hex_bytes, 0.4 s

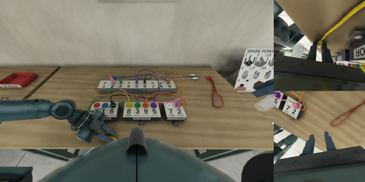R 413 217 216, -23 93 27, 75 0 66, 30. L -111 418 131, 67 71 -22, 31 0 95, 15. Base. Head 0 46. Camera 433, 0 72 70, 100 0 0

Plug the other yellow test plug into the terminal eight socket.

800800800800800800BB37E78067B6800800800FFF800800800800800
